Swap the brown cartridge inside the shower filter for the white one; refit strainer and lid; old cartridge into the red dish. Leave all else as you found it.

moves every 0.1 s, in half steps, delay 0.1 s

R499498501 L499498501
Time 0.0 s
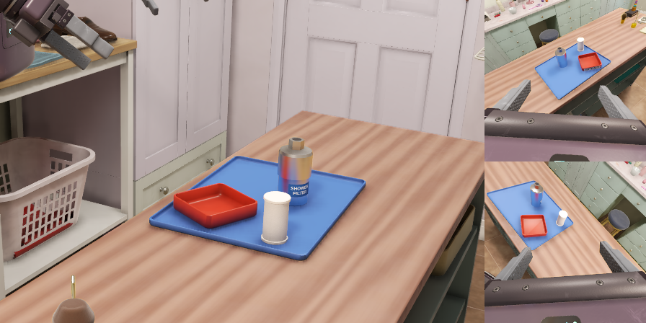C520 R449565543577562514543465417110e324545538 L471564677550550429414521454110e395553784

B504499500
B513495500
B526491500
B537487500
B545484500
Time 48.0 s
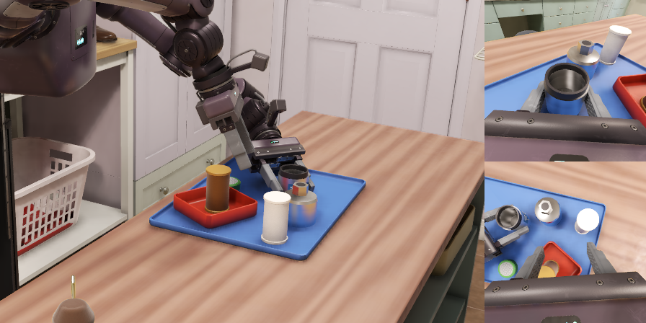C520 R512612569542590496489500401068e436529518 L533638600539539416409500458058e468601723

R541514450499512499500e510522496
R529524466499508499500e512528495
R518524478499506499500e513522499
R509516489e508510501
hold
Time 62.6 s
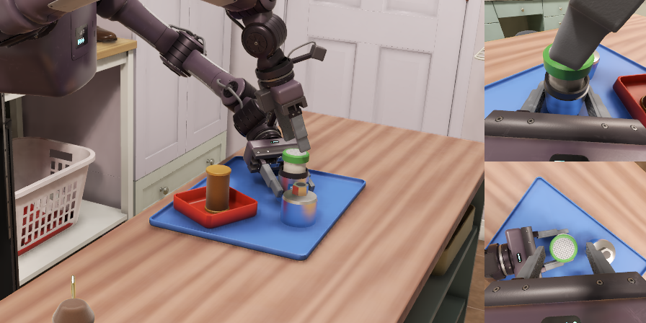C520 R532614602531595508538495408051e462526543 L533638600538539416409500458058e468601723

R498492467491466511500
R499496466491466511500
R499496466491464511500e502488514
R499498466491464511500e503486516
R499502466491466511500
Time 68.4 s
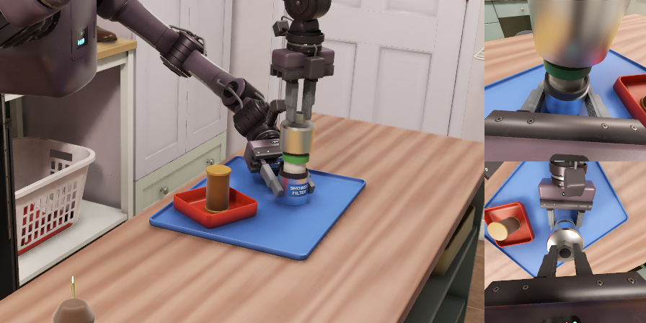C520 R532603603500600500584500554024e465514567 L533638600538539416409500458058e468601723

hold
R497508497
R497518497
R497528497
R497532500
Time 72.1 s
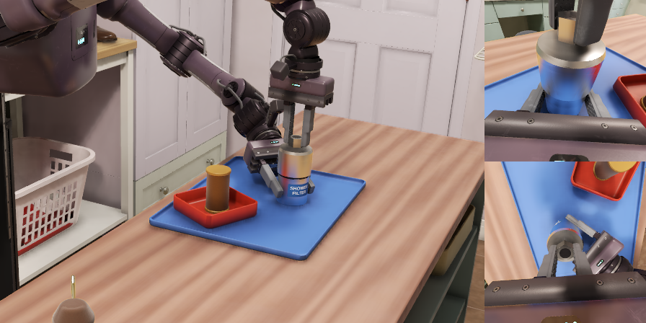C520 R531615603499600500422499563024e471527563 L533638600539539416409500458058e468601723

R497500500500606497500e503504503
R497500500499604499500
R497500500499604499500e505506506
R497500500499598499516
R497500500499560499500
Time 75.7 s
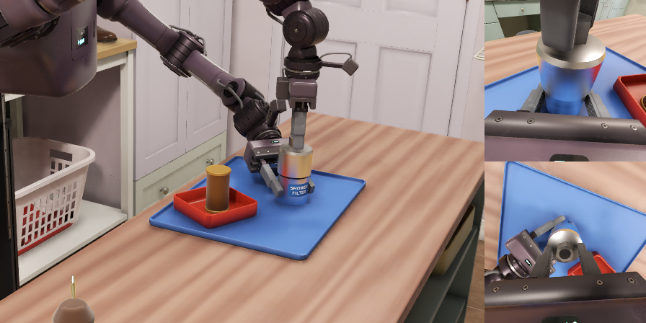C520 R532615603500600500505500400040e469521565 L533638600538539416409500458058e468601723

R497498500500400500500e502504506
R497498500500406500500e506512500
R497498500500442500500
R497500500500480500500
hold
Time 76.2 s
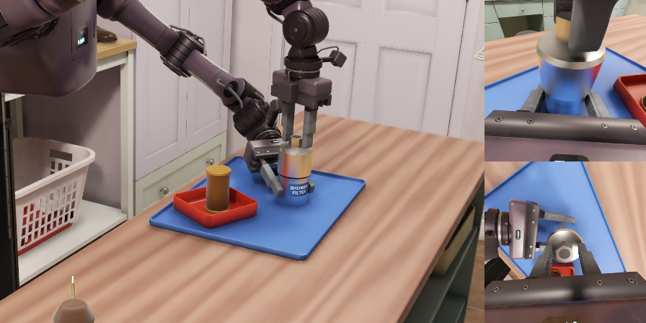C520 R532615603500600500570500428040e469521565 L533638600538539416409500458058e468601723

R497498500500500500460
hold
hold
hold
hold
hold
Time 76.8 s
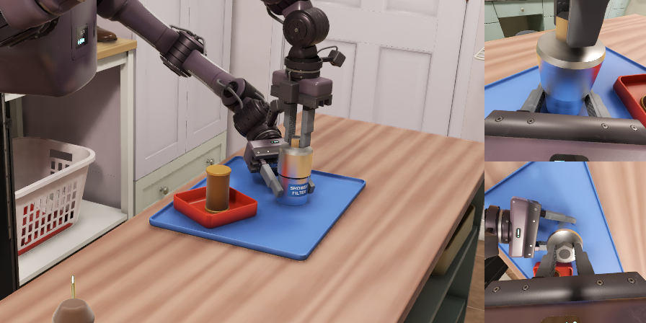C520 R532615603500600500570500429025e469521565 L533638600538539416409500458058e468601723

hold
hold
R497500500500542500500
R497500500500586500500
R497500500500600497500
R497500500500600497500
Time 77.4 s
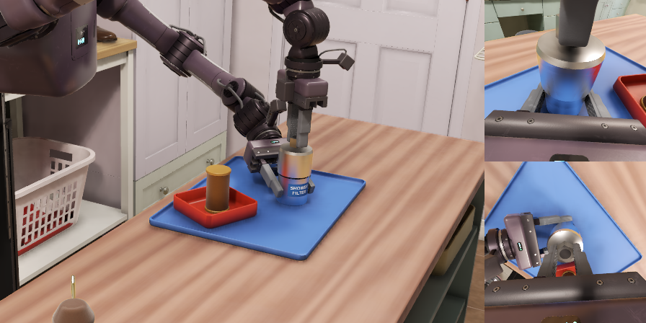C520 R532615603500600500527500404024e471525563 L533638600539539416409500458058e468601723

R497500500501602499500e507516499
R497500500501602499500e505506506
R497500500500600500500e502504506
R497500500501600499500e504504504
R497500500500602497500e503506500
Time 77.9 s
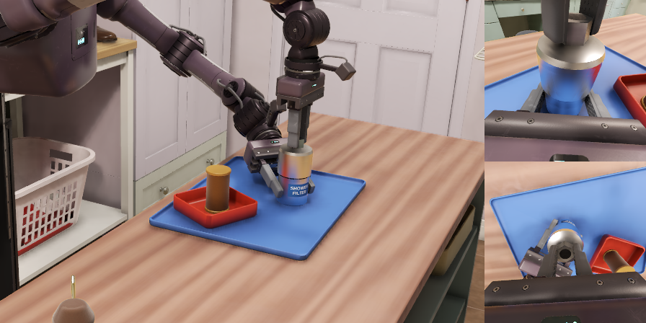C520 R532615603499600500437499423024e471526563 L533638600539539417409500458058e468601723

R499500501500602497500e503504503
R499500501500602497500
R499500501500600497500e503506503
R499500501500600497500e500504500
R499500501500602497500e501504501
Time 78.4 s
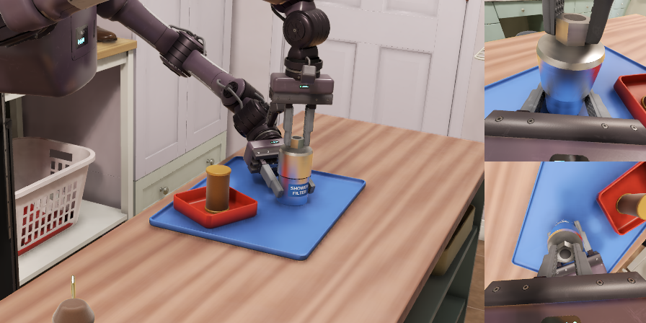C520 R531615603499600499400499507024e471527563 L533638600539539416409500458058e468601723

R499500501500602497500e500500503
R500500500500602497500e501502501
R500500500500600497500e501502501
R500500500500600497500e501504501
R499500499499602496500e501504501
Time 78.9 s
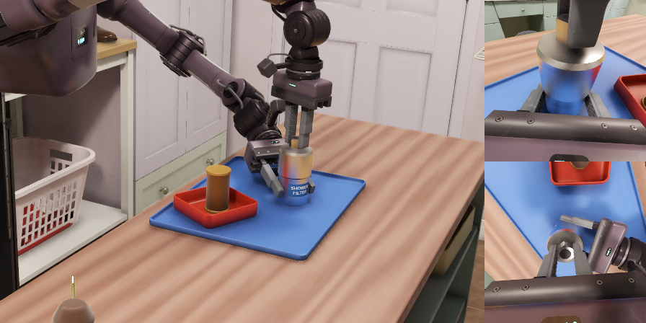C520 R531615603499600500448499586024e471527563 L533638600539539416409500458058e468601723

R499500499499602496500
R499500499500602497500e504510499
R499502499500594497516
R500500500497558497500e504508504
R500500500499522499500
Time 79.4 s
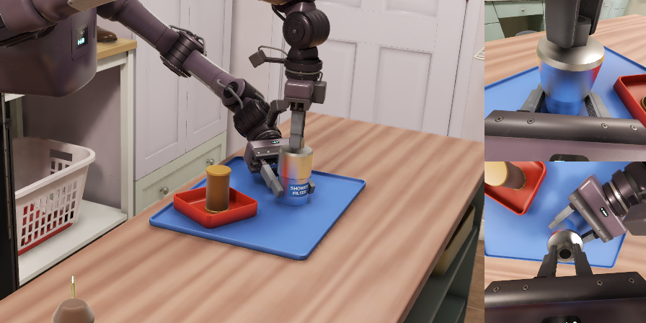C520 R531615603499600500528500596024e472529562 L533638600539539416409500458058e468601723

hold
hold
hold
R496498498500492497500
R497498500499454499500
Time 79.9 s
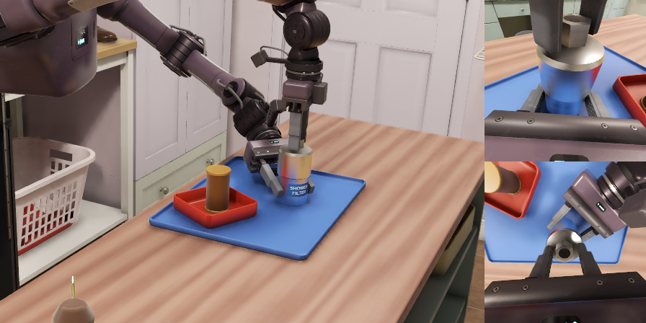C520 R532615603500600500528500596040e472529561 L533638600538539416409500458058e468601723

R497498500500416500500e497480518
R496498501500398500500
R494498500500394500500
R497498500500394500500
R497498500500392500500
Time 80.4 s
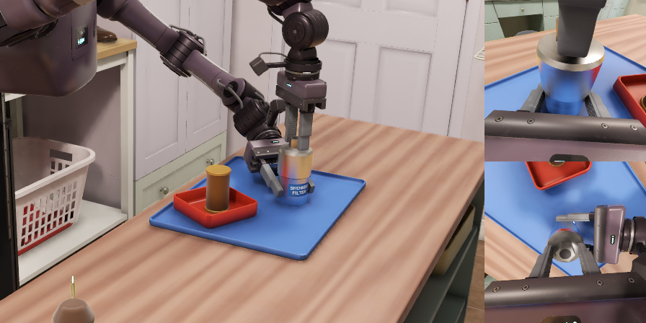C520 R532615603500600500441500581040e470523564 L533638600538539416409500458058e468601723

R497498500500392500500e501498510
R497498500500394500500e502504506
R496498498500394500500e504506504
R497498500500394500500e504504507
R497498500500394500500e504504507
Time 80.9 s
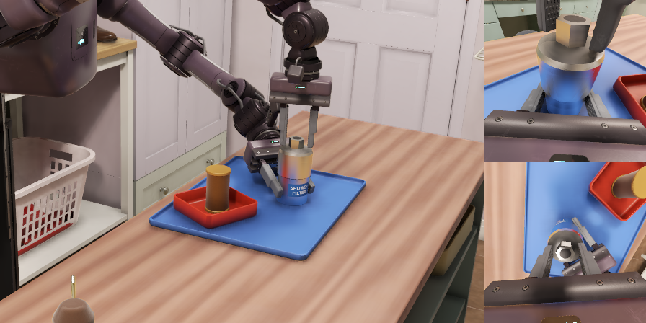C520 R532615603500600500400500493040e469522565 L533638600538539416409500458058e468601723

R497498500500394500500e504504507
R497498500500394500500e504506504
R497498500500394500500
R497498500500394500500e504502507
R496498498500394500500e505508503
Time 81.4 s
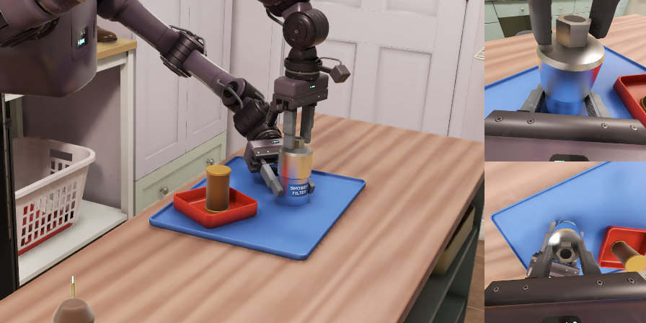C520 R532615603500600500452500412040e469521565 L533638600539539416409500458058e468601723

R497500500500394500500e504508502
R499500499500394500500e502504506
R497498500500394500500e502502506
R497498500500392500500e504504504
R497498500500392500500e504506504
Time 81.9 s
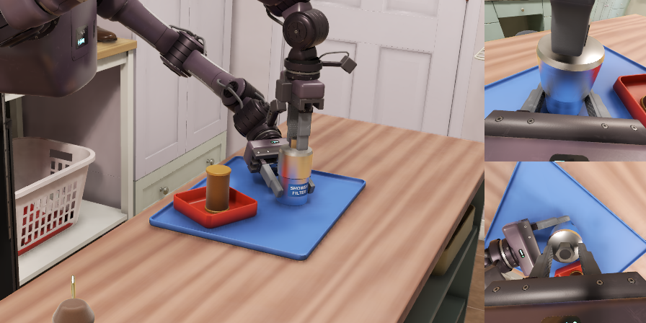C520 R532615603500600500549500413040e469521565 L533638600539539416409500458058e468600723

R496498498500394500500e502504506
R496498498500394500500e502502506
R497498500500402500500
R497498500500438500500e502500509
hold
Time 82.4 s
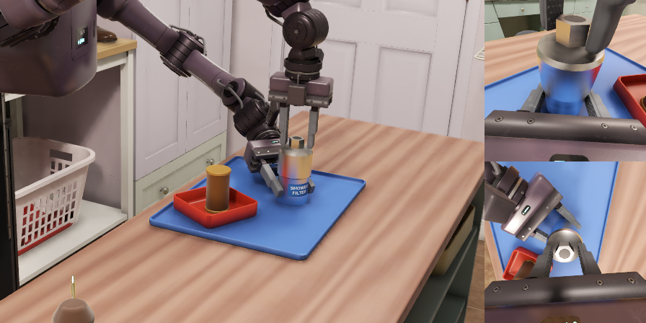C520 R532615603500600500598500481040e469520566 L533638600538539416409500458058e468601723

hold
hold
R497498500500456500500e505510503
R497498500500418500460e507512502
R497500500500440500500
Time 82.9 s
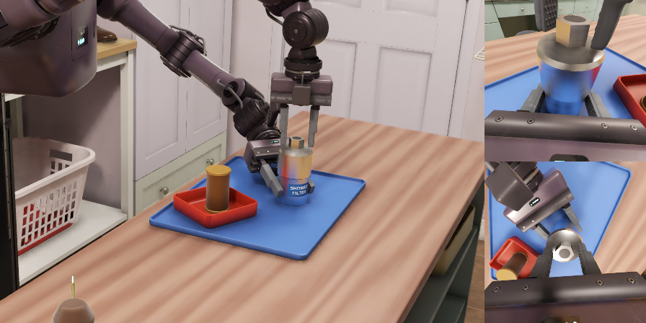C520 R532615603500600500599500513040e469521565 L533638600538539416409500458058e468601723

R496500498500478500500
hold
hold
hold
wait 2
R499498501500546500500
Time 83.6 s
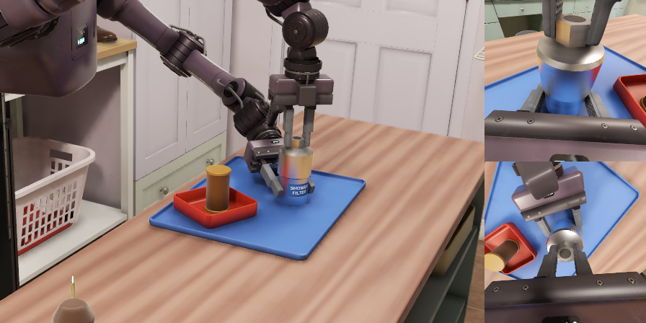C520 R532615603500600500597500522024e469521565 L533638600538539416409499458058e468601723

R499498501500590500500
R497498500501606499500
R497498500501608499500
R497498500501608499500e509520498
R499500501501608499500e504510502
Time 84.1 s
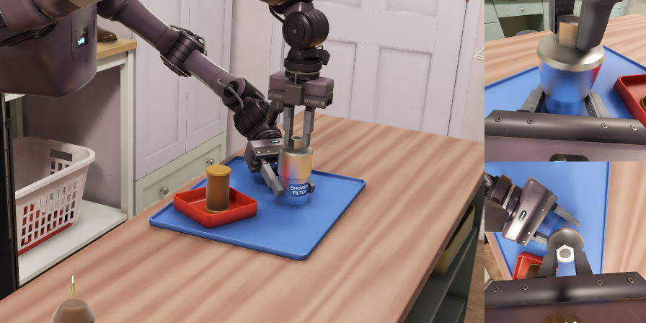C520 R532615603500600499581500442024e471527563 L533638600539539417409500458058e468600723

R499498501501608499500e503506503
R499498501500606497500e503504503
R499498501500606497500e504506502
R499500501500608497500e503504503
R497500500500608497500e501504501
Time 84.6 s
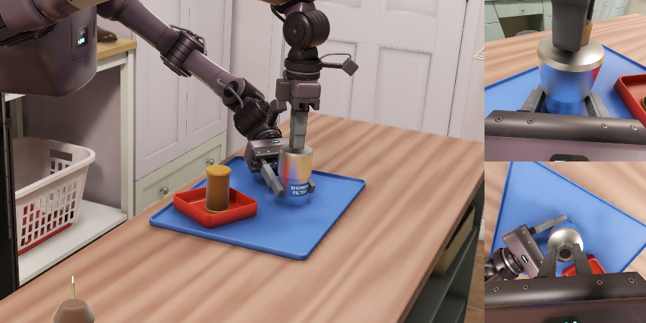C520 R531616603499600499494499400024e472527563 L533638600539539417409500458058e468600723

R499498499500608497500e501504501
R500498500500608497500e500500503
R500500500500608497500e501502501
R499500501499606496500e501504501
R499500499499608496500e501502501
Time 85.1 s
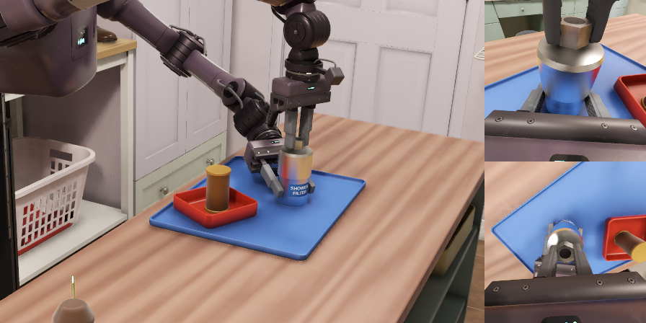C520 R531616603499600500412499453024e471527563 L533638600539539416409500458058e468601723

R499500499500608497500e503506500
R499500499500604497500e503502503
R499500499499586496500
R499498499497566497500
R499498499499558499500e502502506
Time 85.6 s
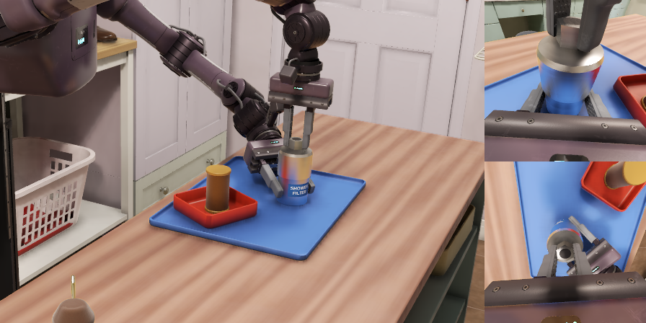C520 R531616603499600500409499541024e472529562 L533638600539538416409500458058e468601723

R499498499500552497500
R497498500499532496500e501496507
hold
hold
R500498500499500499500
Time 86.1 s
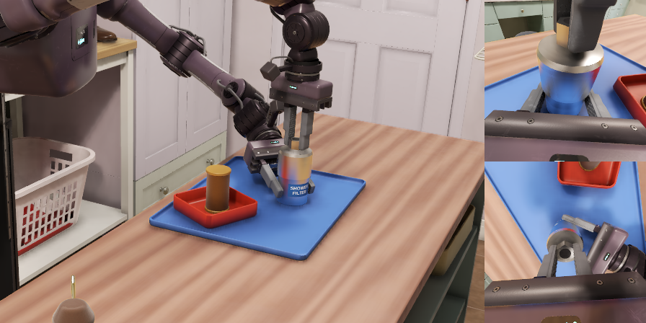C520 R531616603499600500425499566024e471527562 L533638600538538416409500458058e468601723

hold
R499500499
R499500499500504497500
R497498500500518497500
R497498500499532499500e503506503
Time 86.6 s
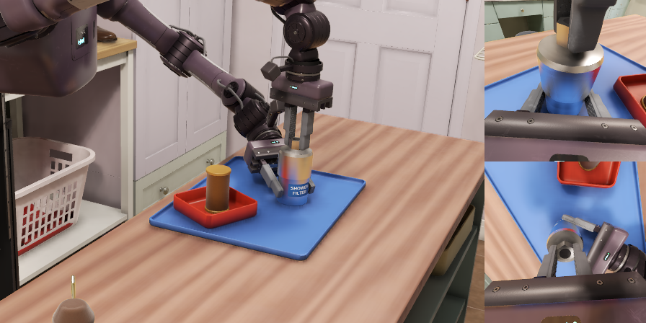C520 R532616603499600501427499568024e471528562 L533638600538539416409500458058e468601723

R497498500499540499500e501498507
R499498499499540499500
R499498499499526499500
hold
hold
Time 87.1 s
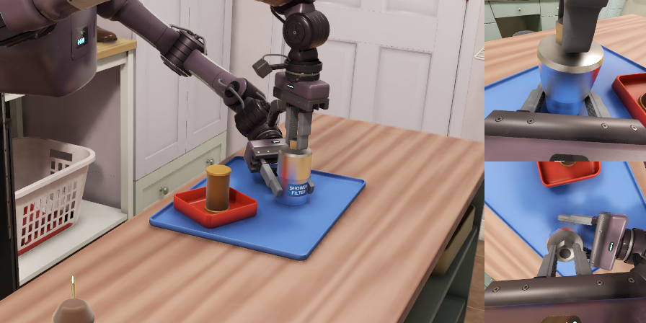C520 R532616603499600500447500585024e471528562 L532638600536539415408499461058e468600723

hold
R497498500499506499523
hold
hold
hold
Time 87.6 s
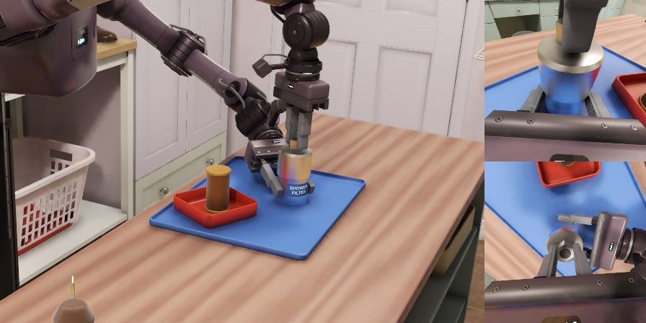C520 R532616603500600500447500585033e471528562 L533638600537539416409499459058e468600723

hold
hold
R497496500 L497496500500500500520
R497482500
R494464500501500499540
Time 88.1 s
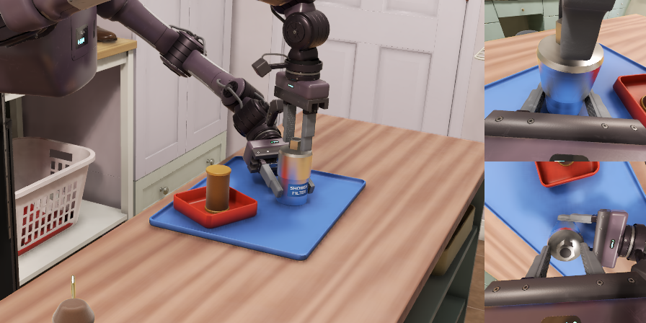C520 R532614603500600500449500586047e471527562 L533638600539539416409500458058e468601723

R489444499501500499540e484460509
R485430498500500500540e478446514
R482432497500500500539e475448514
R479444497e477460507 L499502501
R480458496
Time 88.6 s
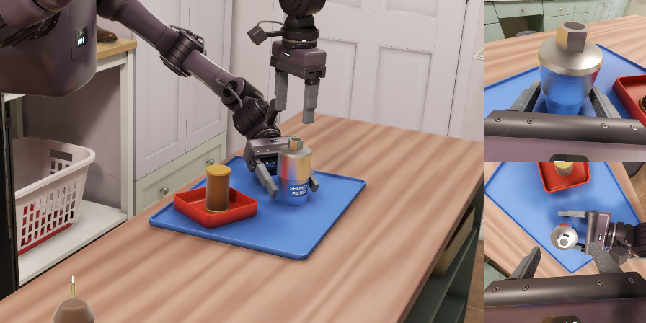C520 R528598603500600500449500586090e464514563 L532638600539539416409500458078e468601723

R486472496 L499498501
R492486497 L492494515
L484486533500500500532
R497498503 L474474549
L471460561
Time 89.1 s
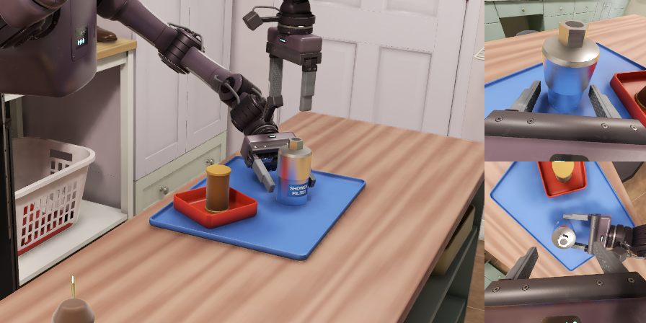C520 R527595602500600500449500586090e463512562 L530635606539539416409499458078e465599730

L471448558
L474440549
L479440540
L483448532
L487460522
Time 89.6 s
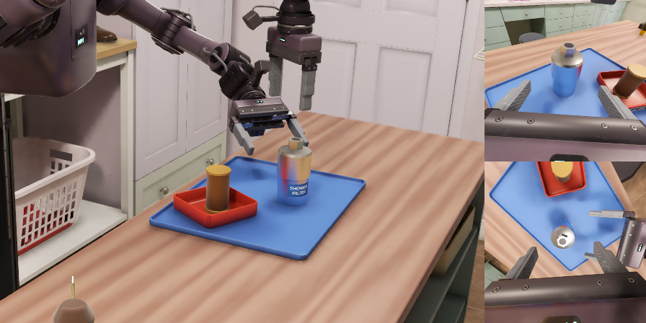C520 R527595603500600500449500586090e463513562 L524620619539539416409499458110e460590744

L491472514
L495484507
hold
hold
hold
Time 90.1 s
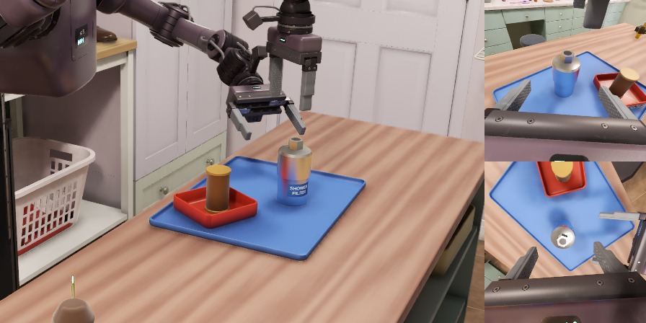C520 R527595603500600500449500586090e463513562 L523617622539539416409499458110e459588746

hold
R496498498
hold
hold
hold
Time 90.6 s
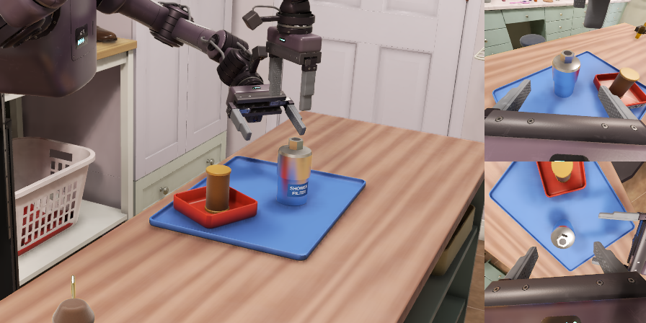C520 R527595603500600500449500586090e463512562 L523617622539539416409499458110e459588746

done
